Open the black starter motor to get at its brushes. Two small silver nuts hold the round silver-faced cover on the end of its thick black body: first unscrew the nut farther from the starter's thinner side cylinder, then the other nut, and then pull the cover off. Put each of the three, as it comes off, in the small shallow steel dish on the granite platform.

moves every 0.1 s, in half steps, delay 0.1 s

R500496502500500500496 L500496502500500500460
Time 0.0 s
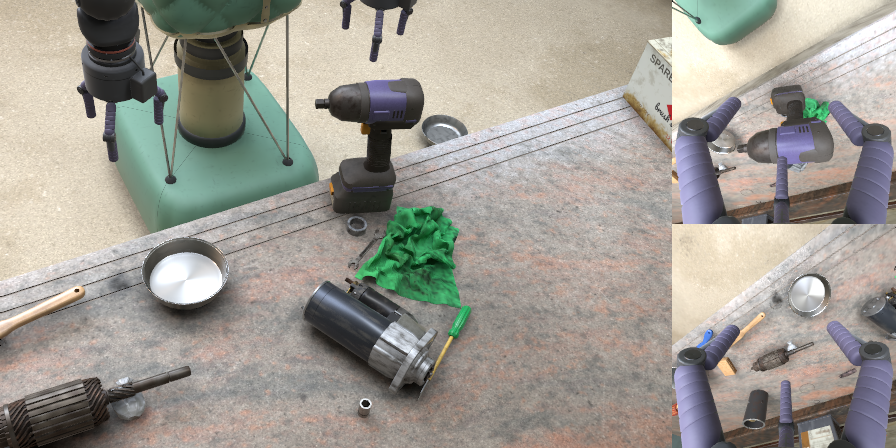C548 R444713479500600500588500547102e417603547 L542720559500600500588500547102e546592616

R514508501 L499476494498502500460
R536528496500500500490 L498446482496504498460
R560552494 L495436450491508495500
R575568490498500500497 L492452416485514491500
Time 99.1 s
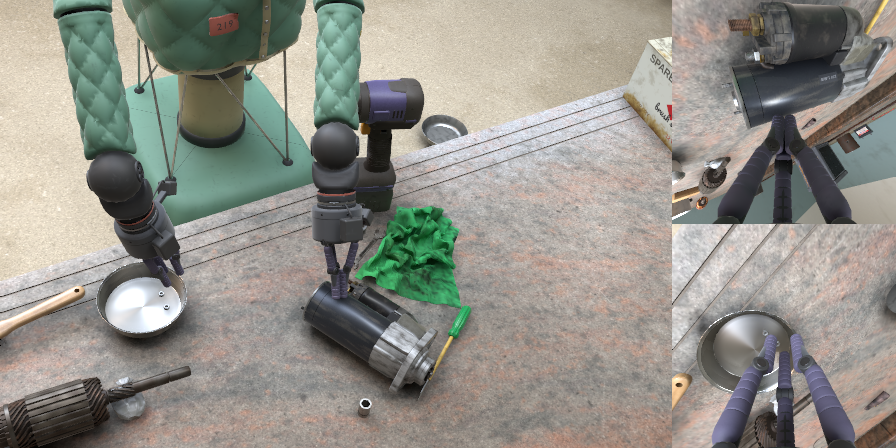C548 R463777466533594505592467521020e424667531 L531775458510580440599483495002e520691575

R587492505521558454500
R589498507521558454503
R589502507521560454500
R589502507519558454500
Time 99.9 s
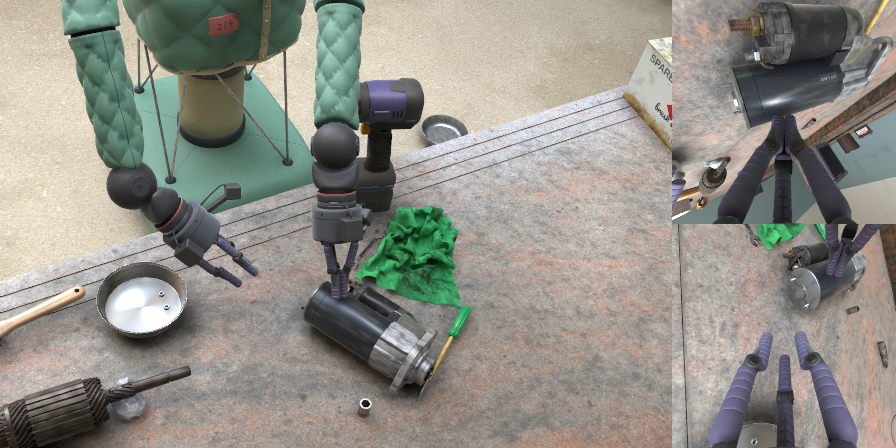C548 R494778468576563484549428452031e426675532 L531775458510580440599483495002e520691575

R575518508525560449500
R567522507527560447500
R555530505529558447500
R545534504527556447500
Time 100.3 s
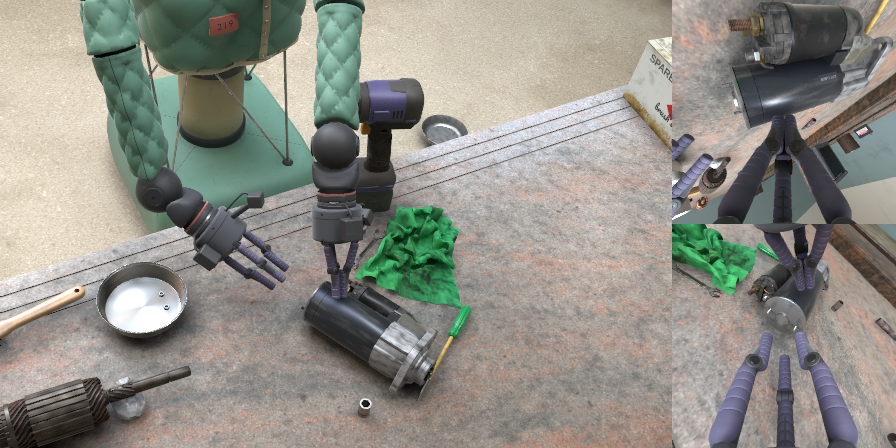C548 R508782469584539461499431428031e431685535 L531775458510580440599484495002e520691575

R534534503525550451500
R529528505520542458500
R522520504517532468500
R516516502512524477500
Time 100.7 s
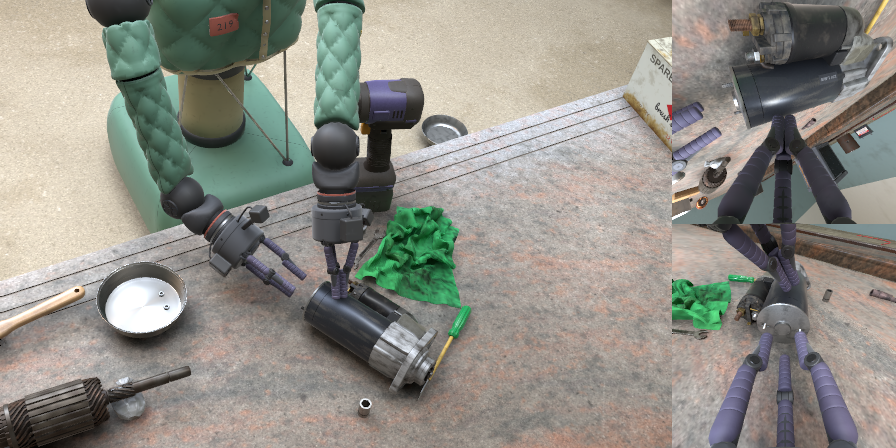C548 R512787469581526447468443424031e436696539 L531775458510580440599484495002e520691575

R508510503507514485500
hold
R500498502500502498500
hold
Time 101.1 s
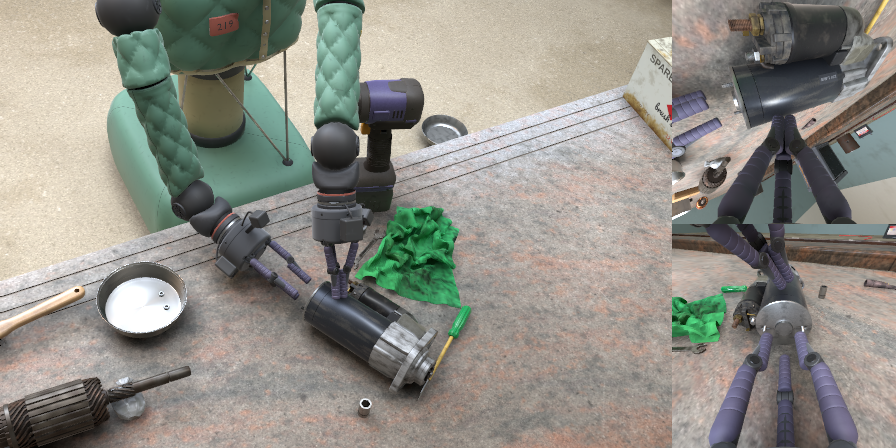C548 R513789470579522442460448425031e438700540 L531775458510580440599483495002e520691575

hold
R515498490495500492500
R528498481488500483500
R534500478486500481500
R528498483488500485500
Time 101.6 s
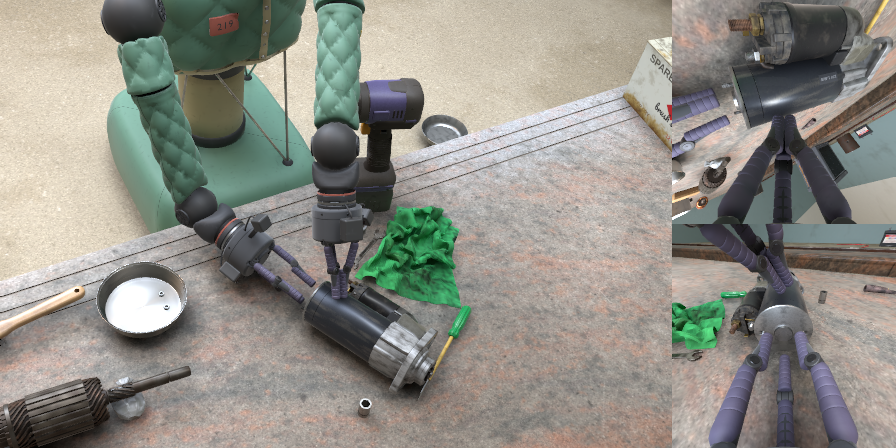C548 R517789467580514442456448427031e441707541 L531775458510580440599484495002e520691575

R519496488
R511496493
R506496497
hold
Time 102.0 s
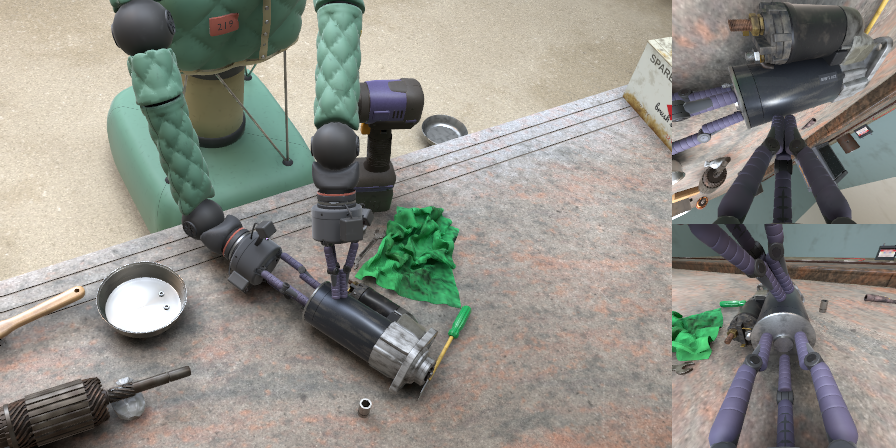C548 R519789465580509441454447429031e443711543 L531775458511580440598483495002e520691575

hold
R502496500500500500490
R502496500500500500490
R502496500500500500490
hold
R502498500500500500473
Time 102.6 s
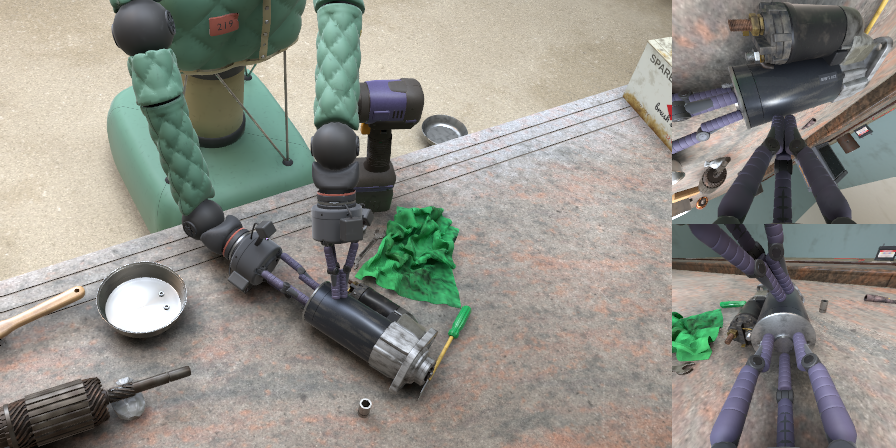C548 R520789465580509441454447429025e443712543 L531775458510580440599483495002e520691575

R502498500
hold
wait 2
R500496502
R496496504
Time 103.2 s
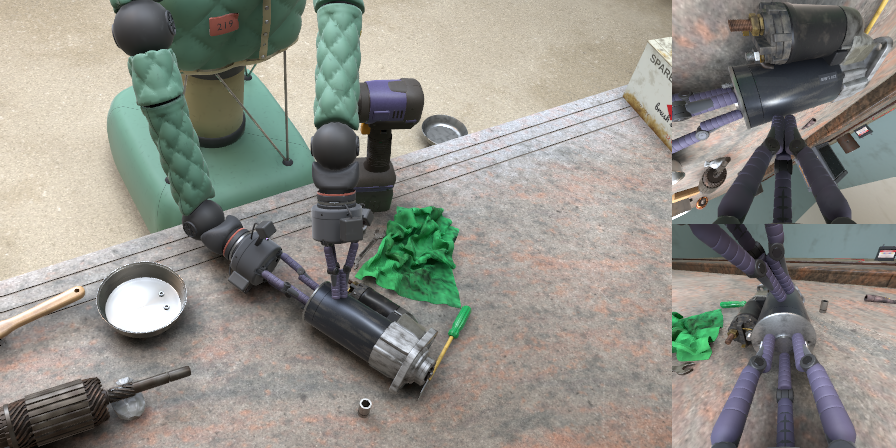C548 R520789465581509441454447429024e443712543 L531775458510580440599483495002e520691575

R493496507
R489496509
R485496514
R480494518
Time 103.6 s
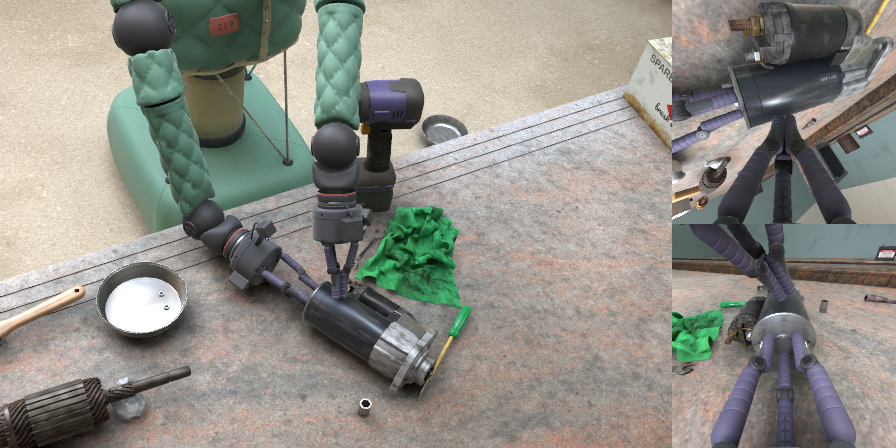C548 R519789466580509441454447429024e442711542 L531775458510580440599484495002e520691575

R480494516 L499512508
R481494514
R480496516
R483496514
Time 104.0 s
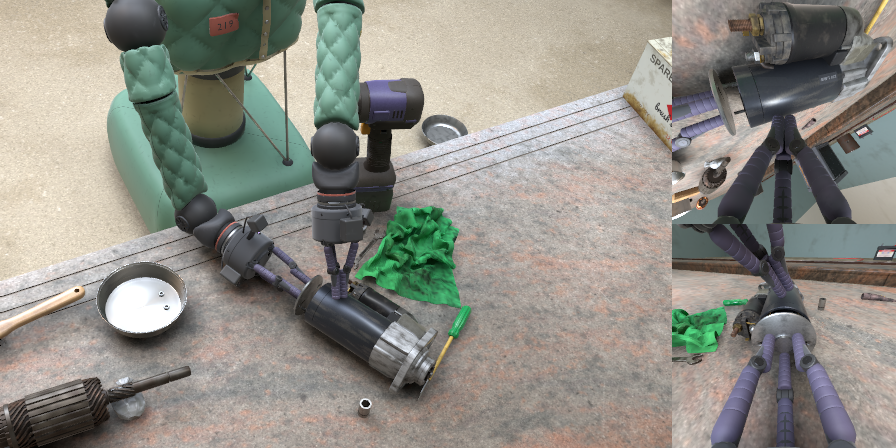C548 R515789469580509441454447429024e439708542 L531775458510580440599483495002e520691575

R491496509
hold
hold
hold
R494484503492490517500 L497486510
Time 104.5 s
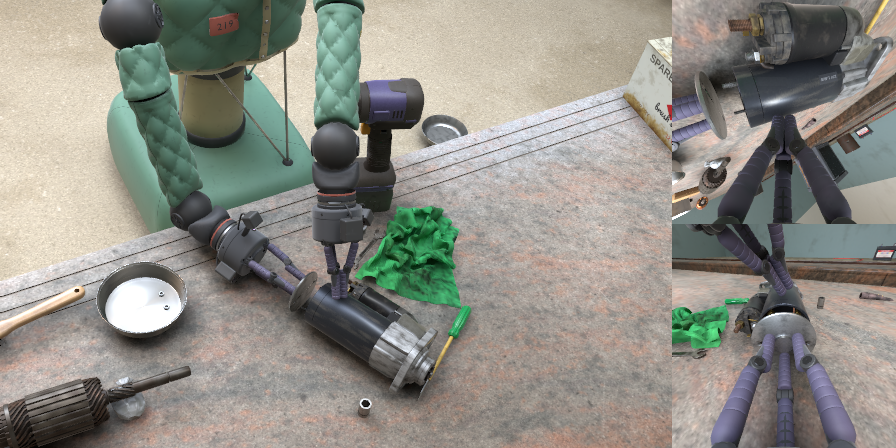C548 R514789470580509441454447429024e438708542 L531775458510580440599484495002e520691575

R489470507483480532500 L497458512500500500528
R483454508477468549500 L496426521
R479450512474462557500 L497400526500500498540
R471448509472458561500 L492404541500500500540
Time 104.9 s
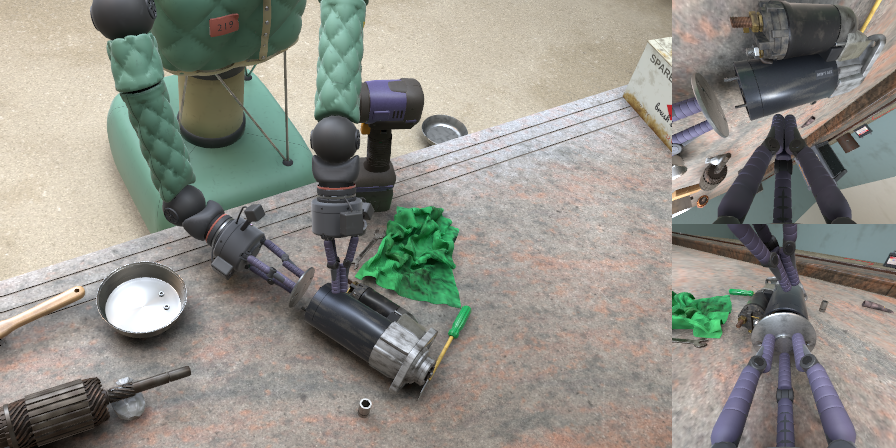C548 R511783471585523452480431431024e433694538 L531766461511579440598483495018e523676575

R462452506472456559500 L491414549502500500540
R446460499473456555500 L493428549500500500540
R431470493475454551500 L494444541502500500540
R414476489479454546500 L495466527502500500529
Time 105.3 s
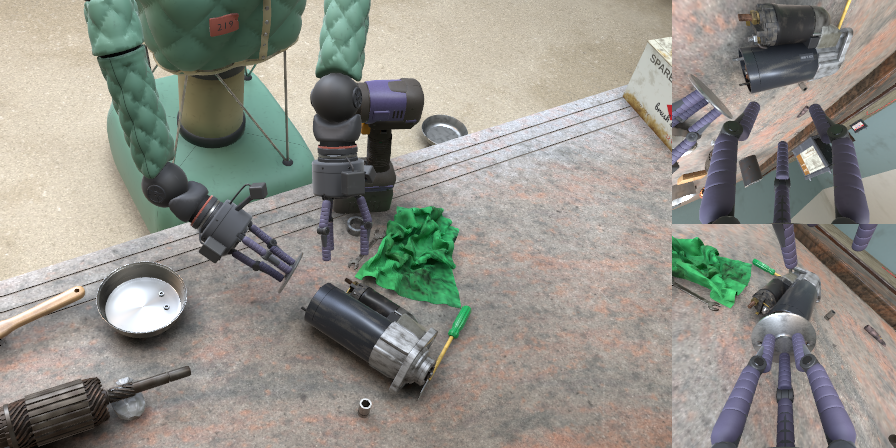C548 R504777471584543467518421442024e427678536 L530753467511579440598483495082e526658580

R406482483480454544500
R399484480482456542500
R399488480482456540500
R397490480484456538500
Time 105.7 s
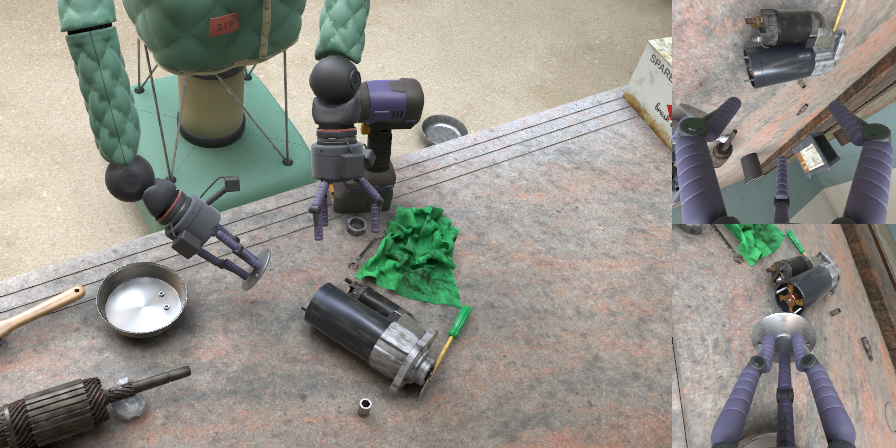C548 R488774468577561483552424461024e420670533 L529751469511580441598483495102e526656581

R398490482484456538500 L500496504
R395490480484456540500
R397490480482456540500
R401492480482456540500
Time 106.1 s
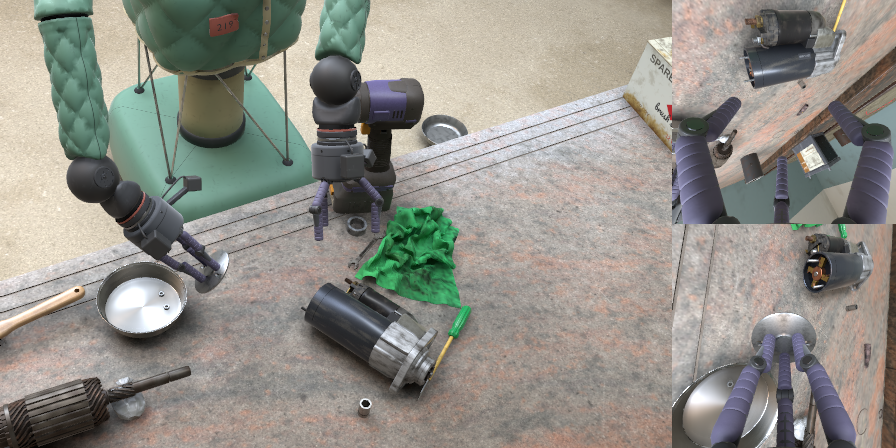C548 R468772464562578496578438490024e416668533 L529751469511580441598483495102e526656581

R406496481482456542500
R414500483483456546500
R424508486481456552500
R442520488480458558500
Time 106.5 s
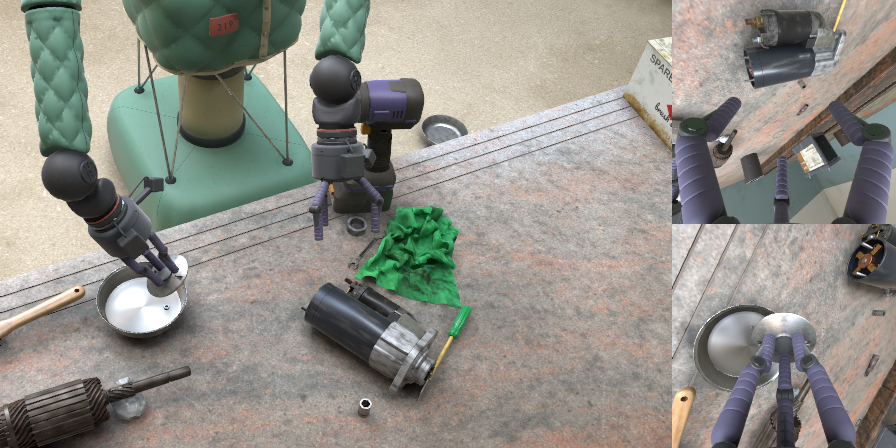C548 R454773461543590501589457515024e416667532 L529751469511580441598483495102e526656581

R461530488478460561500
R475540490478464557500
R483548492481468548500
R490554497487478533500
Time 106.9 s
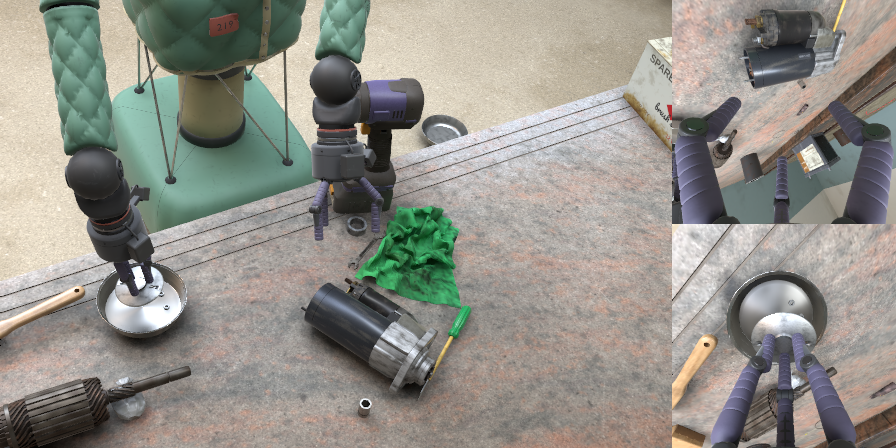C548 R447779459511599496591492540024e424669532 L529751469511580441598483495102e526656581

R496554498492488519500
R498550502
R500538502498498504515
R500522502
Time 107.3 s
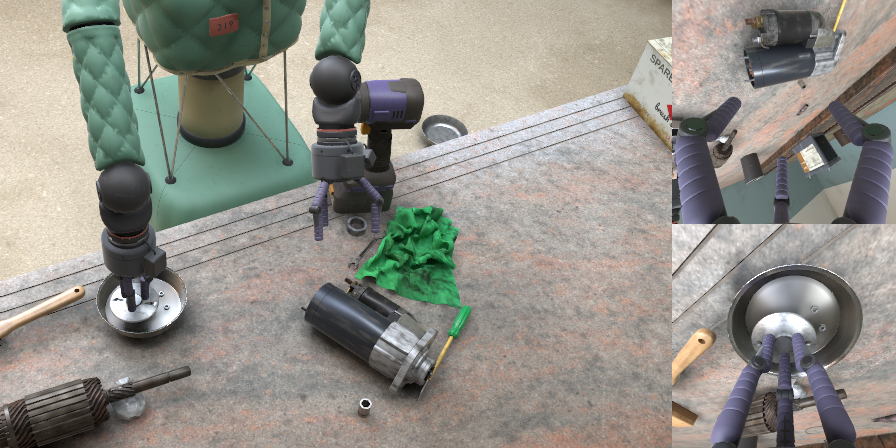C548 R446789458500600492588504547024e427676531 L529751469511580441598483495102e526656581

hold
hold
hold
hold
